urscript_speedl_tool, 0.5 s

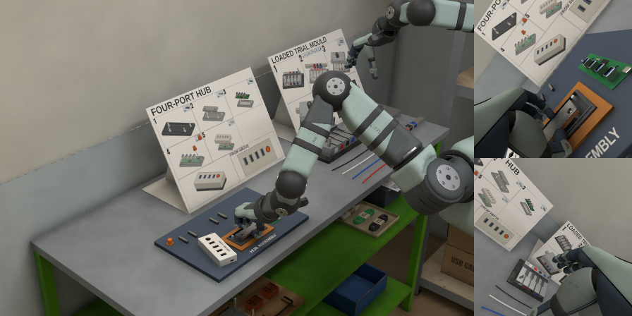R 335 596 1590, 0 100 0, -57 0 82, 81, tips 13 -10 103, 18 89 104, 3 90 105, -11 90 102. L 32 916 1296, -11 99 13, 73 17 -67, 10, tips 15 -23 90, 15 -54 92, 5 -38 53, -9 -36 47. Camera 938, 0 48 88, 100 -1 0

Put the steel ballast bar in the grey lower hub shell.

speedl(in_tool([0.000, 0.000, 0.000, 0.00, 0.00, 0.00]), a=5) # right
rq_move(0) # right
set_thumb([0.000, 0.000, 0.000]) # right
set_index([0.000, 0.000, 0.000]) # right
set_middle([0.000, 0.000, 0.000]) # right
set_ring([0.000, 0.000, 0.000]) # right
speedl(in_tool([0.000, 0.001, 0.005, 0.00, 0.00, 0.00]), a=5) # left
rq_move(217) # left
set_thumb([0.000, 0.014, 0.003]) # left
set_index([-0.003, -0.018, 0.008]) # left
set_middle([0.000, 0.000, 0.000]) # left
set_ring([0.000, 0.000, 0.000]) # left
